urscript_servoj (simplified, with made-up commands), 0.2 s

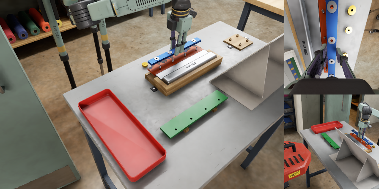R joints 12 113 -81 76 -69 104 -33, 718 272 84, 0 0 -100, -98 -18 0, 25. Torso joints 567. Base. Camera 1336 -186 603, -62 30 -73, 45 89 -1
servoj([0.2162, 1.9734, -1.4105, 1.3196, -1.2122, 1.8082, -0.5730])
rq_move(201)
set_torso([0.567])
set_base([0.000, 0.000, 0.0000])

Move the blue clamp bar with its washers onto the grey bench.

servoj([0.2757, 1.9829, -1.3725, 1.4470, -1.1724, 1.7989, -0.4927])
rq_move(223)
